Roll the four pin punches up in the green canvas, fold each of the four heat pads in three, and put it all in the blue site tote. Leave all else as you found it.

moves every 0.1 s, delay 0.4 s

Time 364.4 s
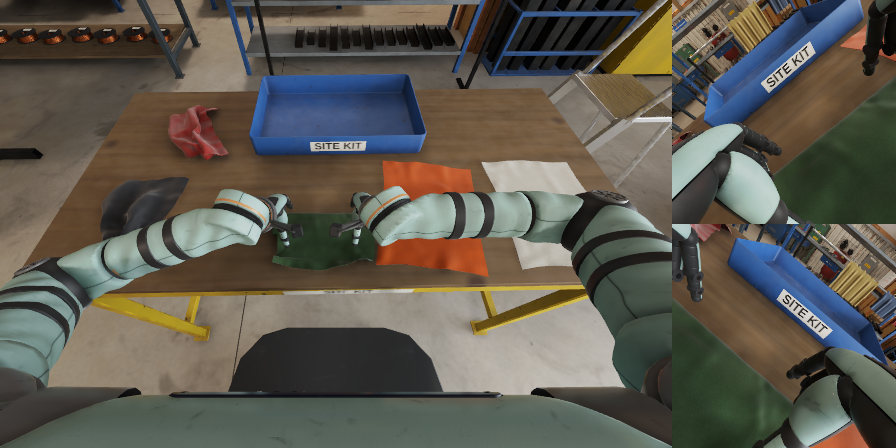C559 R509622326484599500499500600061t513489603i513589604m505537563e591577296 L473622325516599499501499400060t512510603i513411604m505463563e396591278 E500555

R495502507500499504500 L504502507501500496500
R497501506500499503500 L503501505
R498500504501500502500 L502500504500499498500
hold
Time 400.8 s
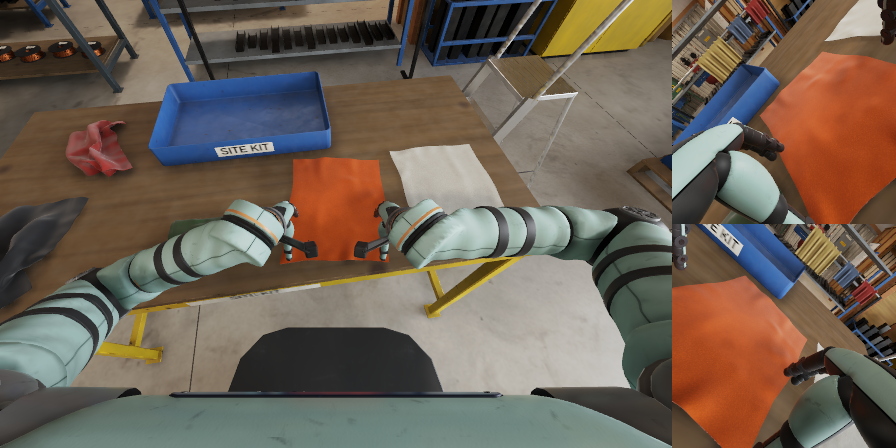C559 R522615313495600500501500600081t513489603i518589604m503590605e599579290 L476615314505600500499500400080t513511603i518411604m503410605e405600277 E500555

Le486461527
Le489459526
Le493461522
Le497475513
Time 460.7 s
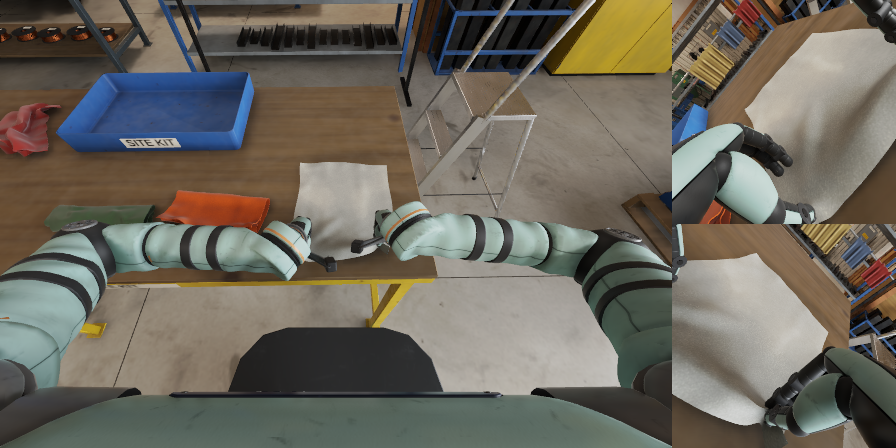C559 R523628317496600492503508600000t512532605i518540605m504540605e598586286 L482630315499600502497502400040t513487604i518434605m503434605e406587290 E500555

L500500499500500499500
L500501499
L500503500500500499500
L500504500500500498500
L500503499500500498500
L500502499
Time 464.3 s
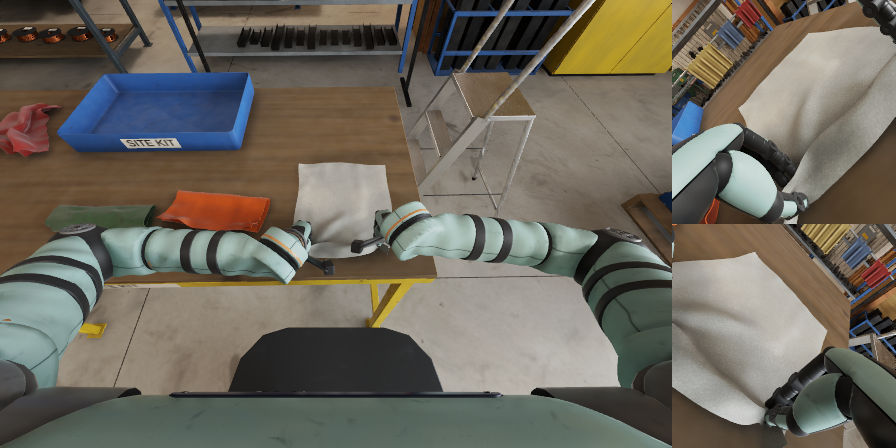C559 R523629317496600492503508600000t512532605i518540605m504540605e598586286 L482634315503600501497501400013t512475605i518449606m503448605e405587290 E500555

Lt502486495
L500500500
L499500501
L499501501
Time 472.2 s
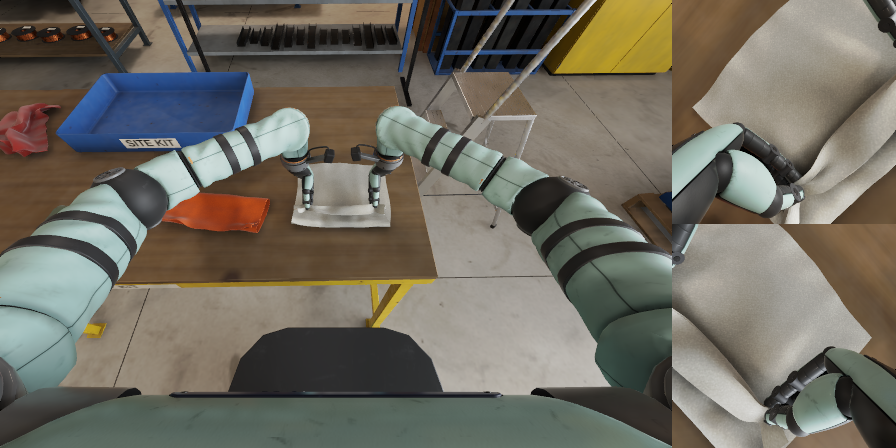C559 R524631345497577436498564577000t512533605i521540605m504542606e578576302 L482631344502577436497436423002t513469604i518456605m503453605e424574304 E500555

Rt500498500 Lm500496500
Lm500496501
Lm500496501
Rm501503501 Lm500495501
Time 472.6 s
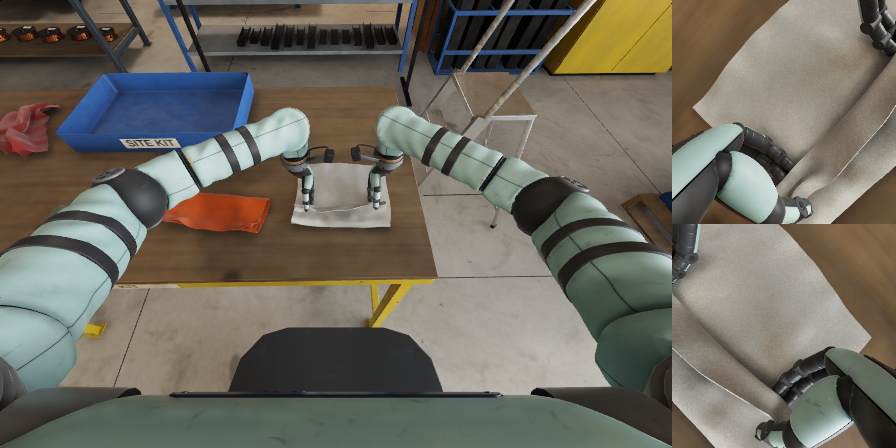C559 R524631345497577436498564577032t513516604i519562606m503560605e578576302 L482631344502577436497436423030t513483605i518438605m503441605e424574305 E500555

hold
R500498499 L500498500
Rm500503501 Lm500495501
R500498500m500503501 L500498500
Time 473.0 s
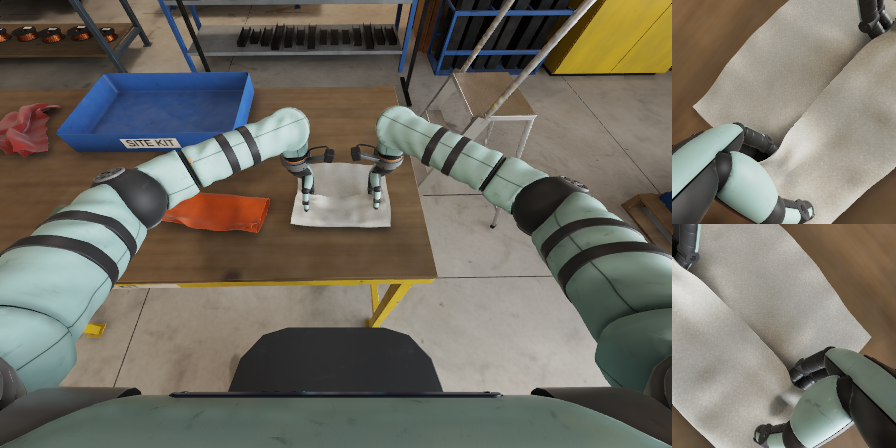C559 R524631345497577436498564577034t513516604i518563605m503561604e578576302 L482631344502577436497436423033t513484605i518438605m503439605e424574305 E500555

R500497501 L499498500
L499498500
R499497500 L500497501
R499497501m499500500 L500497501m500499500
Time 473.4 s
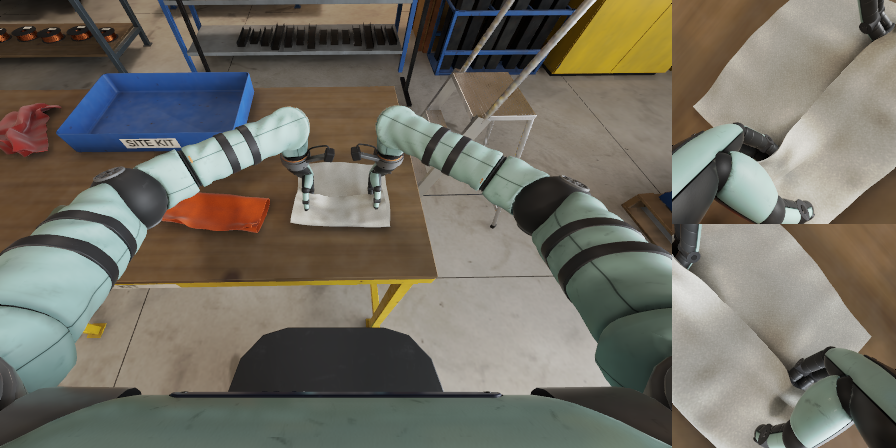C559 R524631345497577436498564577034t513516604i517563605m504563605e578576302 L482630344502577436497436423034t513484605i518438605m503437605e424574305 E500555

R500497501m500499499 L500497501
R500496501m500498499 L500496501m500502500
R500494501 L500494501m500503500
R500492502 L500492502
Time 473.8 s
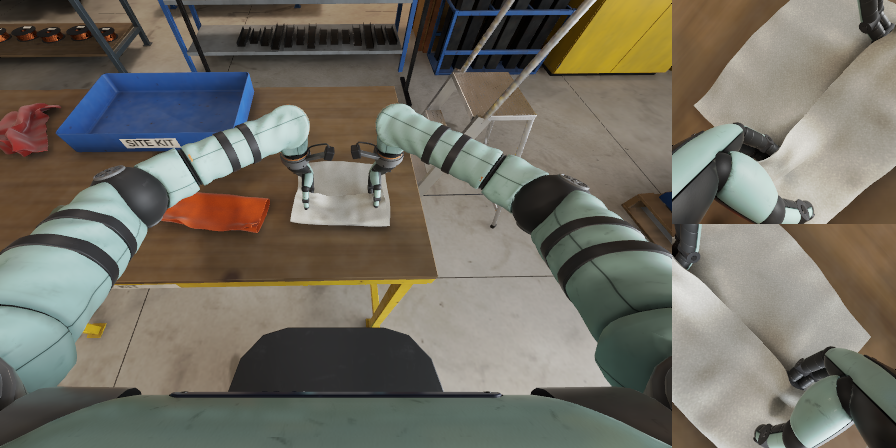C559 R524630346497577436498564577035t513516604i517563605m504565606e578575302 L482630345502577436497436423035t513484605i518438605m503435606e424573305 E500555

R501490503 L500490503
R500488504 L500488504
R500486505 L500486505
R500486505 L500486505
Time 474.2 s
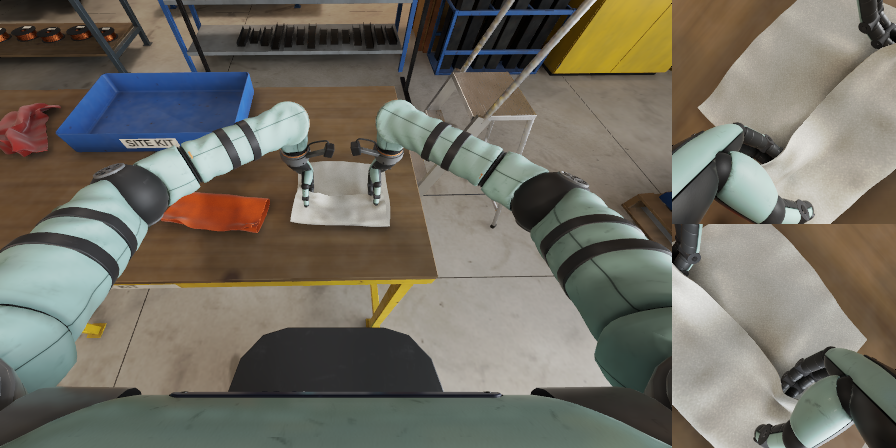C559 R524628347497576436498564577034t513516604i517563605m504563605e577575303 L482628346502577436497436423034t513484605i518438605m503437606e425573305 E500555

R500487504 L500487504
R500489503 L500489503
L500493501
hold
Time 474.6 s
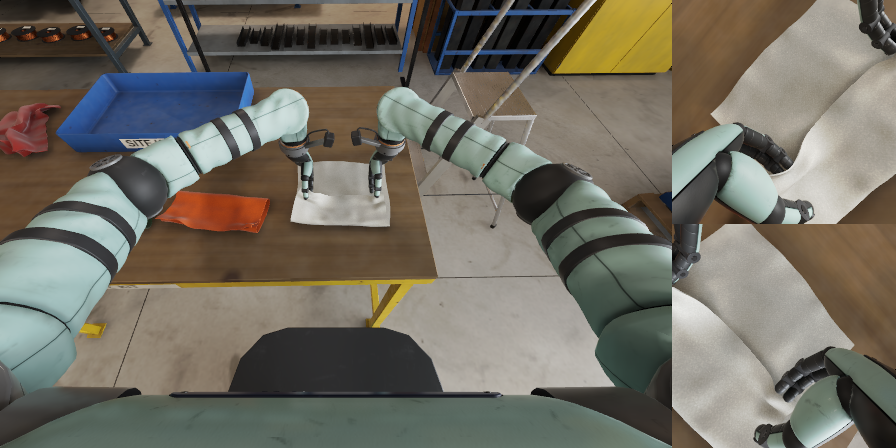C559 R524624349497577436498564577034t513516604i517563605m504563605e577572304 L482624348502577436497436423033t513484605i518438605m503438606e426570306 E500555

R500498499
hold
Rt500499500i500501500m500501500 L499498500t500501500i500499501m500499500
R500498502503500500500 L499498503503500500500
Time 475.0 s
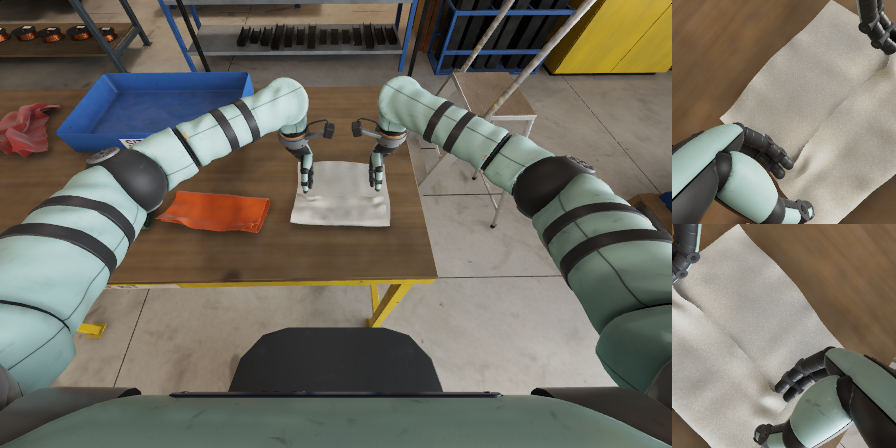C559 R524620351497577436498564577034t513516604i517563605m504563605e576569305 L482620350502577436497436423033t513484605i518438605m503438606e426567307 E500555

R500498506506501500500 L500498506506500500500i500499500
R500498509509501500500 L500498509509500500500
R500498511512500500500 L499498512512499500500
R500497512512500500500 L499498513513499500500
R499497512512501500500 L499498513513500500500
R500498512513501500500 L499498513513500500500
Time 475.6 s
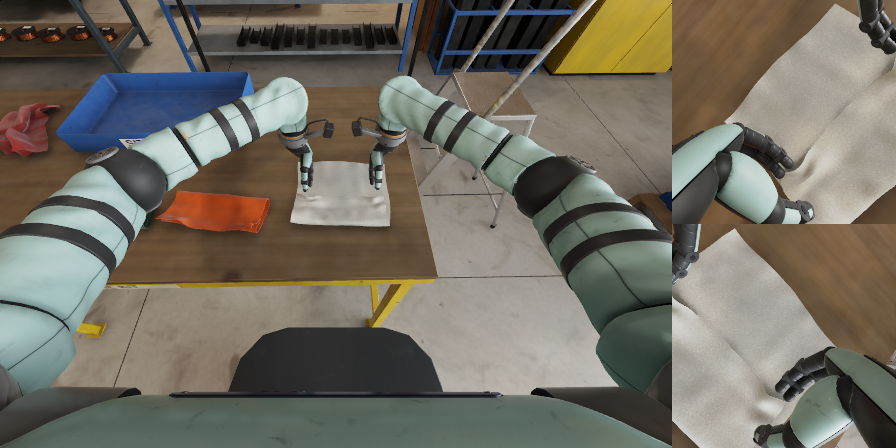C559 R524620352497579439498561579036t513515604i518564605m504564605e576569305 L482620352502579439497439421035t513485605i518437606m503437606e426567307 E500555

R500499512513501500500 L499498513513500500500
R500498513513500500500 L499498514512500500500
R500499513513500499500 L499499514513499500500
R500501514514501500500 L500502515514499500500
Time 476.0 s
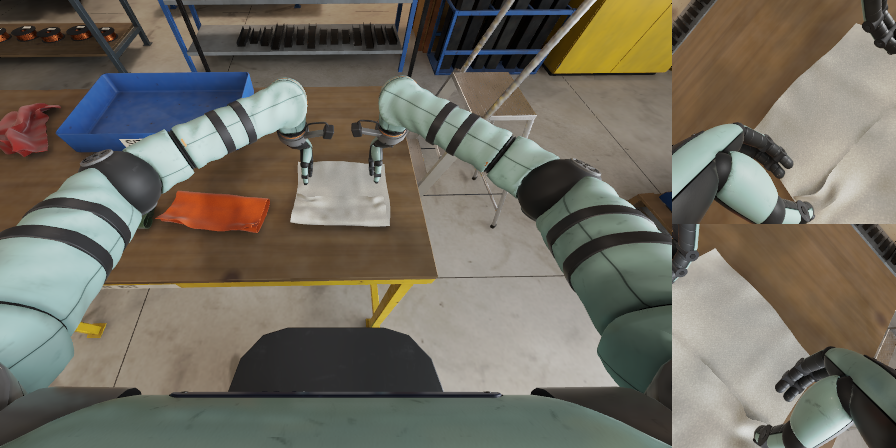C559 R524620359497589454499546589036t513515604i518564605m504564605e578570304 L481620358502589455498455411035t512485605i518436605m503437606e424568307 E500555

R500504516515501500500 L499505517515500501500
R501508516516500500500 L499508518516500501500
R501511514515500500500 L499511516515500500500
R501513510511500500500 L499512511511500500500
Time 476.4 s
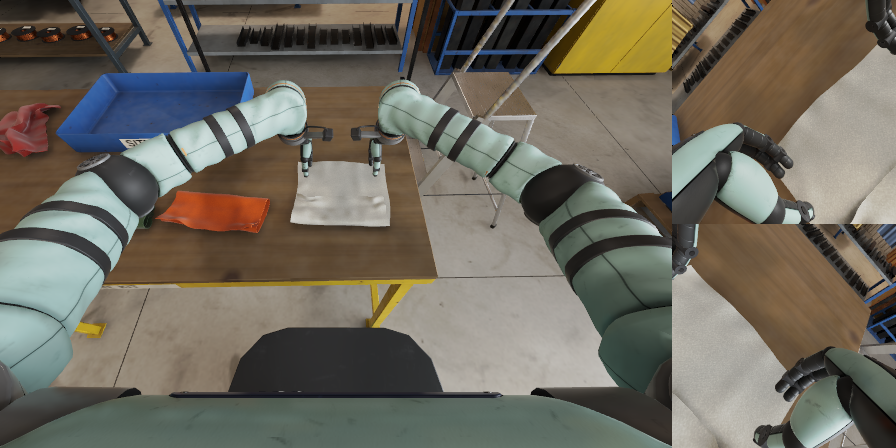C559 R524620366497596473500527596036t513515604i518564605m504564605e579572303 L481621366503596473498473404035t512485605i518436605m503437606e422569306 E500555

R500514506507500500500 L500513507507500500500
R500514502504500500500 L500514503504499500500
R500512500 L500512499
R500510499 L500510498
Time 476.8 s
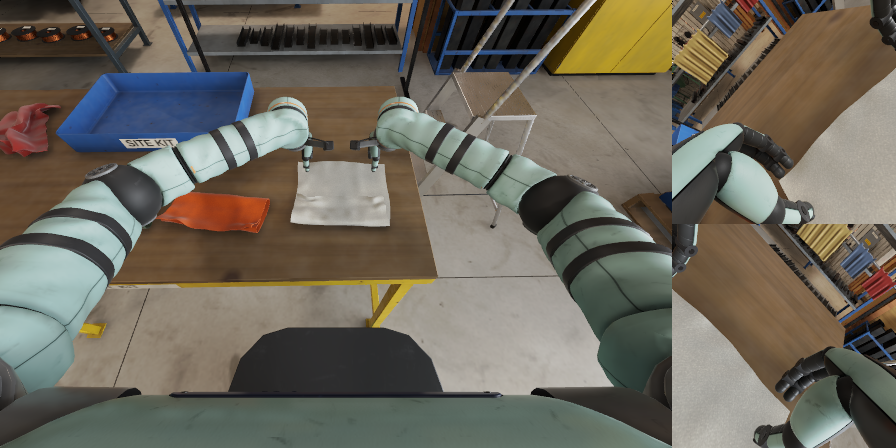C559 R524624374497600495500505600036t513515604i518564605m504564605e580576301 L481625375502600495499495400035t512485605i518436605m503437606e422573305 E500555

R500507498 L500507499
R500503499 L500503499
hold
hold
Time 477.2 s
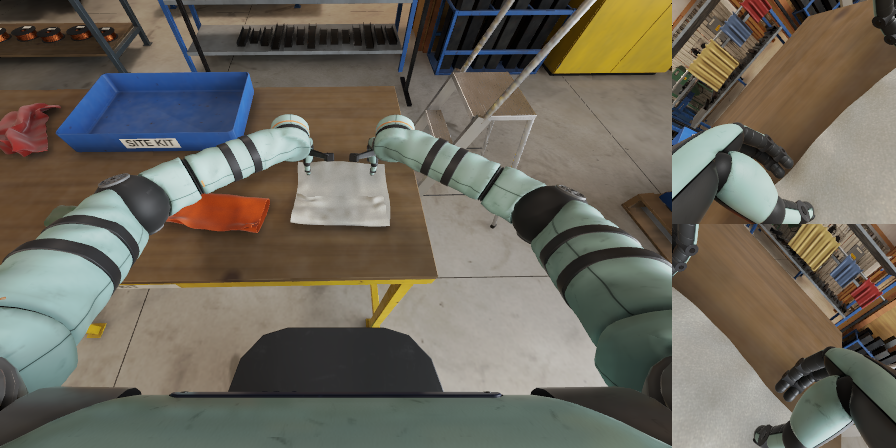C559 R524631376497600501500499600036t513515604i518564605m504564605e579579300 L481631377502600501499501400035t512485605i518436605m503437606e424576303 E500555

hold
hold
hold
R500499498 L500500498
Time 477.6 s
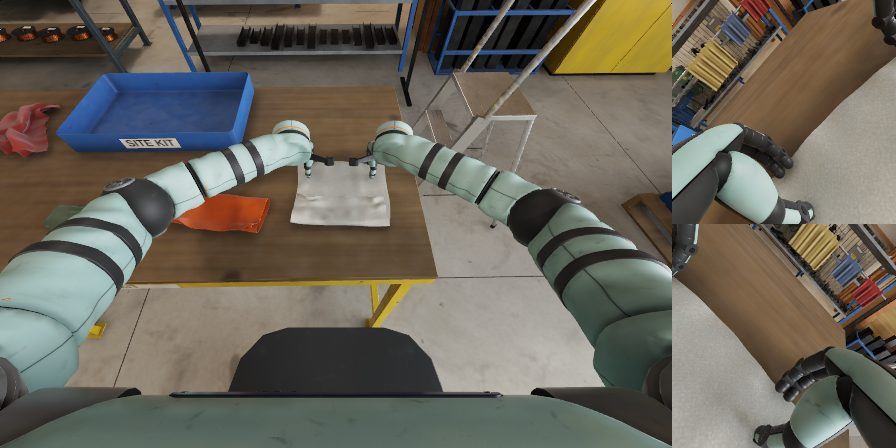C559 R524633376497600501500499600036t513515604i518564605m504564605e578580300 L481633377502600502499502400035t512485605i518436605m503437606e425578303 E500555

R500500498 L500501498
R500500499 L500501499
L499501499
R500500499
L500502499
hold
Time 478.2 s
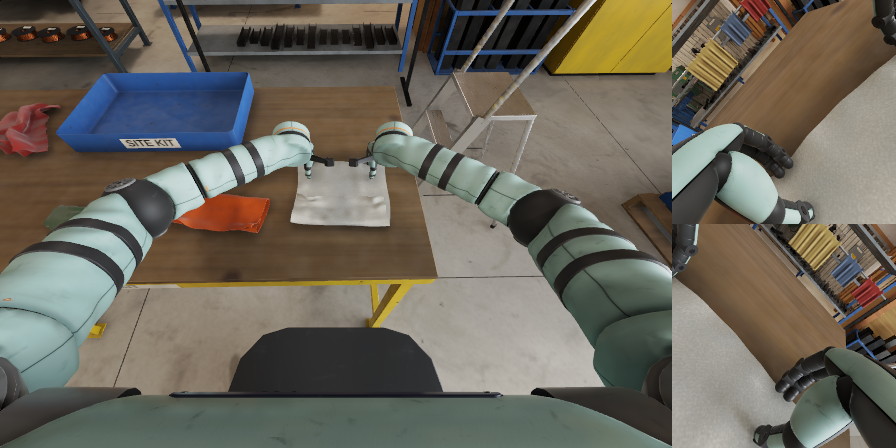C559 R524634376497600502500498600036t513515604i518564605m504564605e578580299 L481634377502600502499502400035t512485605i518436605m503437606e425578303 E500555

R500501500
L499501499m500499499
hold
hold
